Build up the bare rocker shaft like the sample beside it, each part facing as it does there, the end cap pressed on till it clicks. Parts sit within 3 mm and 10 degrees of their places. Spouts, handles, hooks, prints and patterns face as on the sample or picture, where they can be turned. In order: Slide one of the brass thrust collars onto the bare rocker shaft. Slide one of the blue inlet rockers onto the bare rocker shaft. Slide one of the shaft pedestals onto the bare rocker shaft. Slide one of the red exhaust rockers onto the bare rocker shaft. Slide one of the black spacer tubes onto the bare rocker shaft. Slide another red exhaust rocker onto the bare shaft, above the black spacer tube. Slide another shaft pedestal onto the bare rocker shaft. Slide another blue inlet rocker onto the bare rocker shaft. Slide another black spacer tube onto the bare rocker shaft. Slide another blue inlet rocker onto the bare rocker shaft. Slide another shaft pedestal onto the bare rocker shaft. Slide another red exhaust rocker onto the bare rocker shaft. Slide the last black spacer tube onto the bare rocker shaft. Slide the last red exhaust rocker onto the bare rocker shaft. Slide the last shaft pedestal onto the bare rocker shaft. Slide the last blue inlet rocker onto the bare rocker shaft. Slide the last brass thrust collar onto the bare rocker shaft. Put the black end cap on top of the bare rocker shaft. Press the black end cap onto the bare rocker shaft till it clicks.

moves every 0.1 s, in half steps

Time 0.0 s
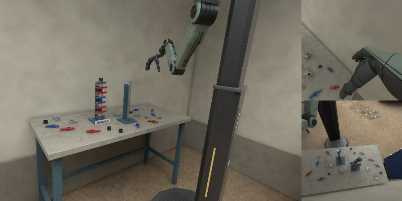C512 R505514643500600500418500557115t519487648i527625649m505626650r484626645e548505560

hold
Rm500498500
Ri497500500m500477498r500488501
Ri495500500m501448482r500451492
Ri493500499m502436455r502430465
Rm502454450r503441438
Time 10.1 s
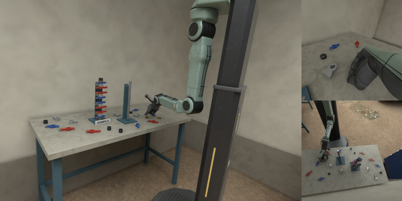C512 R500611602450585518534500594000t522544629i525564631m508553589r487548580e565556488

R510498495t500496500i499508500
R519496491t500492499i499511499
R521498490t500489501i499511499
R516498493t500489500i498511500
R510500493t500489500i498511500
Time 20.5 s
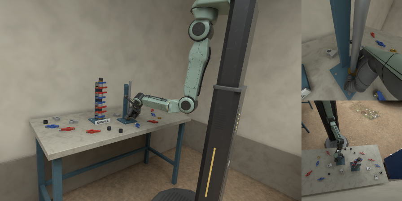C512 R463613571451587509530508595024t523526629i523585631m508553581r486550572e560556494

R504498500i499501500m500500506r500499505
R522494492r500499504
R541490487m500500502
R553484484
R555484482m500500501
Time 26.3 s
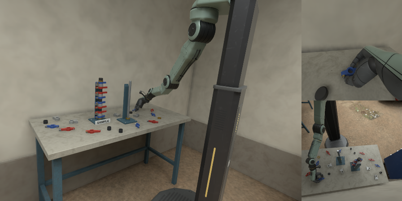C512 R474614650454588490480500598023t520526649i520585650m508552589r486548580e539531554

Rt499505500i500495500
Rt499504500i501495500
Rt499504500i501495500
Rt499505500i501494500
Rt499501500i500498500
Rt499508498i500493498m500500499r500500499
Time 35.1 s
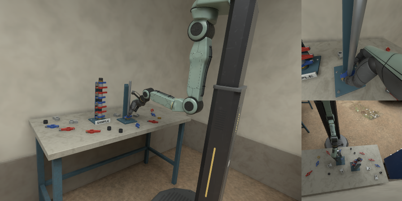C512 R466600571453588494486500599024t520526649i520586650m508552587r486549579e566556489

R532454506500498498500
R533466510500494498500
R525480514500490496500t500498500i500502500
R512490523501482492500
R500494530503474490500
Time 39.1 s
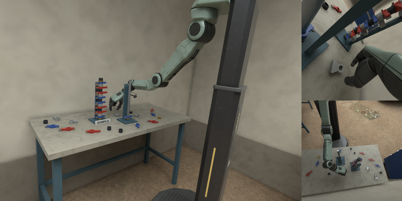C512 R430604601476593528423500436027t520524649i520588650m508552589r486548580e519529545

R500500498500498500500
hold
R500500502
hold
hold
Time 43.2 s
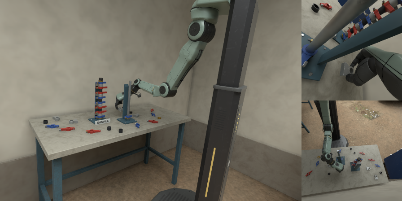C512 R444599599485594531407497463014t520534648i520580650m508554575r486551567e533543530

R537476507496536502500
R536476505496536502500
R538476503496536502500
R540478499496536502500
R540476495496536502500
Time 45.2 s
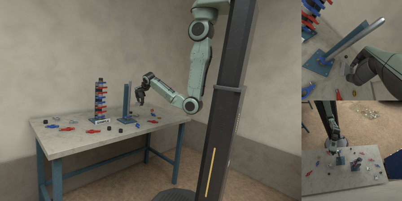C512 R486578570515596526449485585014t520534648i520580650m509554575r486551567e566556490

R455534431502528498500
R439540436500526496500
R426546441495526492500
R418548446491526491500
R418546452491524491500
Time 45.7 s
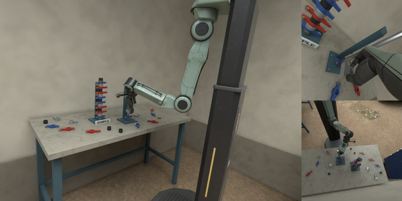C512 R469590553526595520473488595014t520534648i520580650m508554575r486551567e549555495

R423544459491524493500
R429540465489522493500
R434536469490518495500
R440536474492516497500
R448536476492514497500
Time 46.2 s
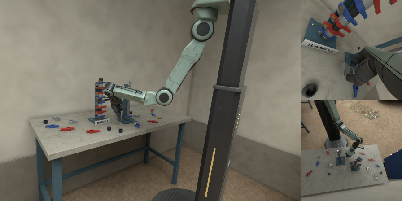C512 R450601543535593507492496600014t520534648i520580650m508554575r486551567e522547497

R454536479494512496500
R465540484496510498500
R477538490496506500500
R492532495
R498522500
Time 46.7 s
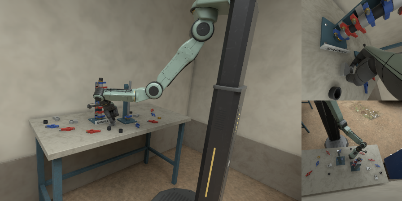C512 R442611539538593500500500600014t520534648i520580650m508554575r486551567e508539498

R502510500500500500500
R500502500
hold
hold
Rt501516496i502484496
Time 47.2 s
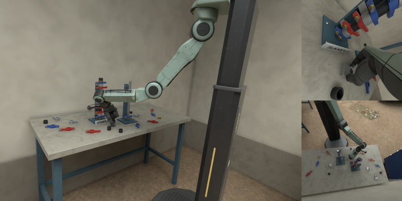C512 R442613539538593500500500600014t520534648i520580650m509554575r486551567e508539498

Rt500503499i500497499
Rt500499500i500501500
hold
Rt500499500
Ri500501500
Rt500497500i500504500
Rt500493500i499506500m500499506r500498505
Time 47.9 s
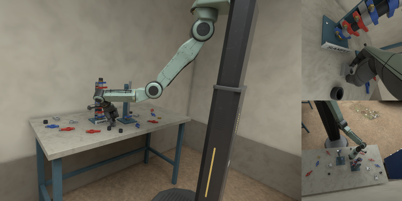C512 R442613539538593500500500600019t519531648i520584650m509554575r486551567e508539498

Rm500499507r500499506
Rt500496500i500501500m500500507r500499506
R500492500500500502500t500499500i500499500m499500507r500499507
R502476500500500504500m499499506
R506468500499498508500i500500501m500500503r500499504
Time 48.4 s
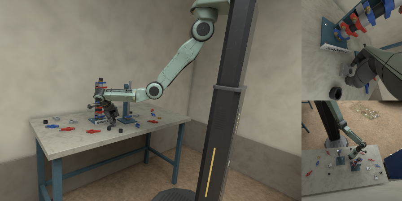C512 R442610539536593500500500600026t519525649i519587650m508553586r487549578e510540498

R508470501499494514500i500501500m500500502
R510474501500492522500m500500502r500500501
R512478501498490528500i500500499r500500501
R514482503498490532500
R516486503496488534500m500500501
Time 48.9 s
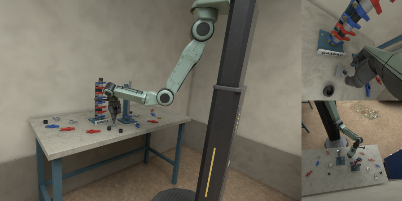C512 R444604539514599501492500600026t519525649i520588650m508552589r487549580e528549497

R514490501496488534500
R512492503496490534500
R512496503494488534500
R512496503494488532500
R514496503492488533500
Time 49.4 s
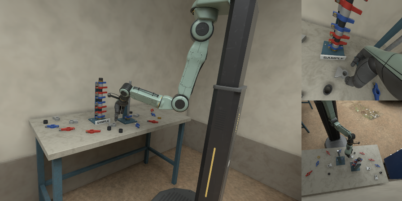C512 R446601540482598496481500598026t519525649i520588649m508552590r487548580e550555495

R512496503492488535500
R512496503492490535500
R512498505490490533500
R512500505488488533500
R510502505488488533500
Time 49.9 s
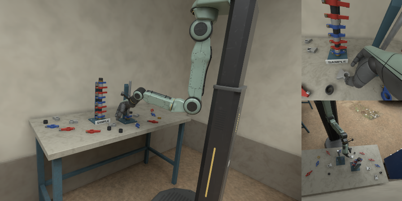C512 R448600540453587484469501595026t519525649i520588649m508552590r487548580e568556490

R510502505490490533500
R508506505490490531500
R506508506490490527500
R504510506491494521500
R502514506493496515500
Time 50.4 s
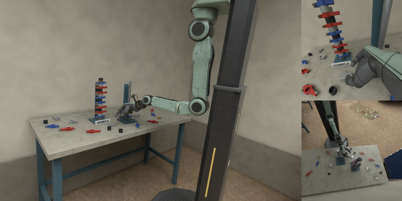C512 R449601541434570472461500592026t519525649i520588649m508552590r487548580e574555485

R498520506497498508500
R496518506
R496514502
R498508502
hold
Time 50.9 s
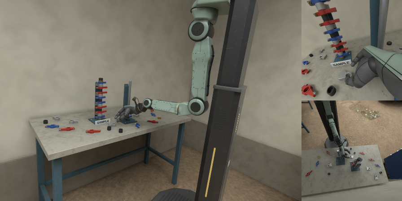C512 R449605542432567470460500592026t519525649i520588649m508552590r487548580e573555485

R500500500
hold
hold
R483510491500502500500
R469522484498504500500
R467528482500504500500
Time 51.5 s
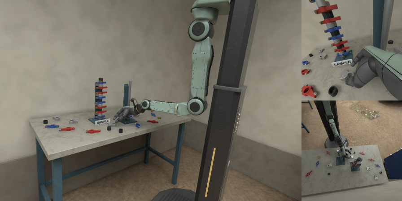C512 R445607540431567471461500592026t519525649i520588649m508552590r487548580e571555487

R475532486500504500500
R485528491
R496522496
R502514500
hold
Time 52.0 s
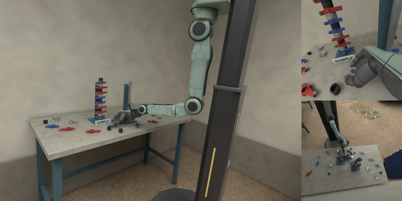C512 R441614538431567472463500593026t519525649i520588649m508552590r487548580e569556489

hold
Rt500501500
R500500500t500505500i500497500
hold
Rt500504500
Rt500504500i500497500
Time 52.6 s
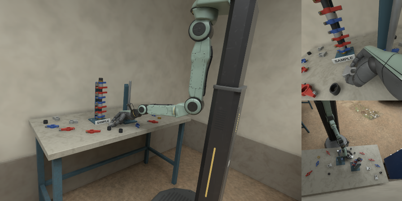C512 R441614538431567472463500593020t519530649i520586649m508552590r487548580e568556489

Ri500497500
Rt500503500
Rt500503500i500497500
Rt500504500i500497500
Rt500504500i500497500
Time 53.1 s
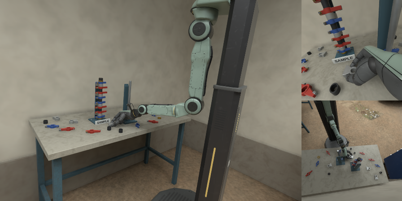C512 R441614538431567472463500593013t520535649i520582650m508552590r487548580e568556489

Rt500504500i500497500
Rt500504500i500497500
Rt500503499m500500499
Rt501511496i502488497m500500497r500500497
Rt502519493i503480494m500500496r500500496
Rt502520493i503479493m500500496
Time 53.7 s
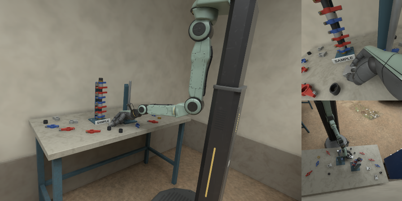C512 R441614538431567472463500593009t520538648i521580650m508553587r487549577e568556489

R500498500t502520494i503479494m500500496r500500497
R500492500m500500496r500500497
R500486500m500500496r500500497
R500478500m500500496r500501497
R500470500m500500496r500501497
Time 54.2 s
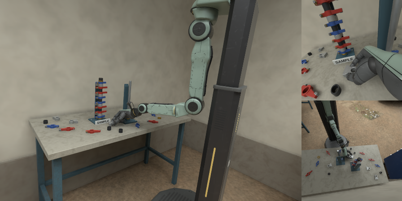C512 R441612538431567472463500593008t520538648i520579650m508553581r487549573e569555489

R500472500
R500478500m500501497r500501497
R500488500
hold
Rm500501499r500501498
hold
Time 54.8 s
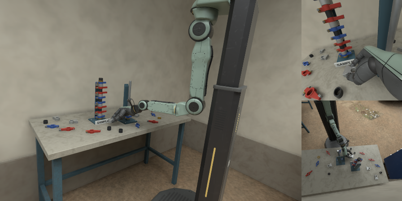C512 R441606538431567472463500593009t520538648i520579650m508554576r486551568e570555488

R500494500500502500500
R502472502500510500500
R504448506500518500500
R507428508500524500500
R509416507500530500500
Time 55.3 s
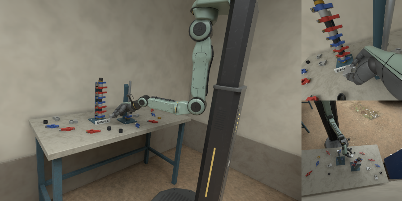C512 R442596540428567481475500597009t520538648i520579650m508554576r486551567e573555488

R509406507500532500500
R509396509500534500500
R509392511500538500500
R509394511500538500500
R507396512500536500500
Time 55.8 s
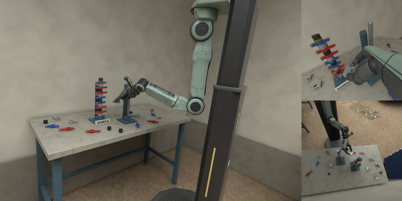C512 R445568544426566506509500600009t520538648i520579650m508554576r486551567e569556491

R507398512500536498500
R509402513500536498500
R509406517500536498500
R512410523500536498500
R514416527500536500500
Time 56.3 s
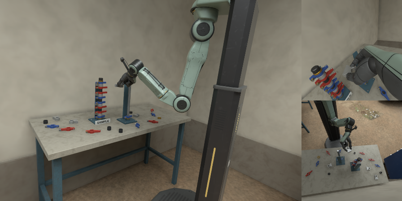C512 R448543549431567529539500592009t520538648i520579650m508554576r486551567e548554494

R518426535500538500500
R523436540500538498500
R528456550500534498500
R532478558500530498500
R532492556500526498500
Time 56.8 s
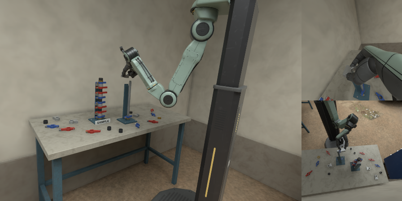C512 R457526563446567552570501572009t520538648i520579650m508554576r486551567e530550498

R528500550500522498500
R518510535500514500500
R509516517502508500500
R504516504
R502512500
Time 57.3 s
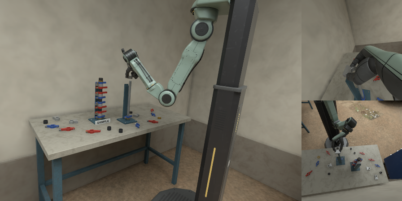C512 R462529571453567558578500563009t520538648i520579650m508554576r486551567e530550500

R500506500
hold
hold
R500510500
R500520500
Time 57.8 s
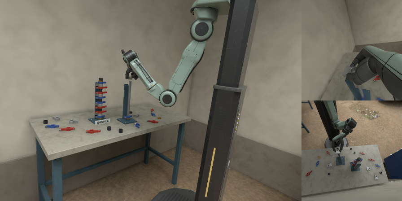C512 R462531571453567558578500563009t520538648i520579650m508554576r486551567e531550500

R500522500
R500522500
R500524500
R500526498
R500536498
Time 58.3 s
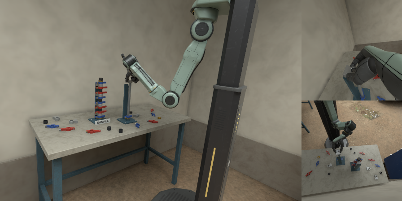C512 R462537571453567558578500563009t519538648i520579650m508554576r486551567e535551499

R498552500
R498568500
R500580500
R498586500
R498588500
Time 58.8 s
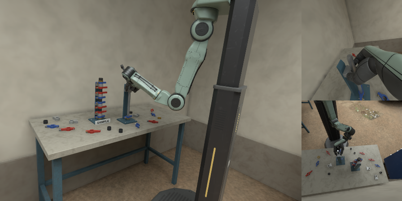C512 R462554571453567558578500563009t519539648i520579650m508554576r486551567e544554497

R500588500498500500500
R500588500
R498586500
R498586498
R498586498t504519494i503479493
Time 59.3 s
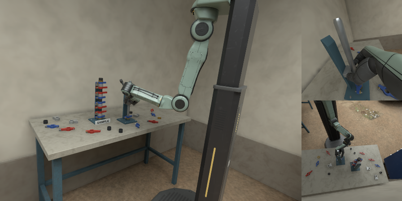C512 R462581571454567558578500562009t519539648i520579650m508554576r486551567e549555495

R498584500
R500574500
R500562500
R498546500
R498530500
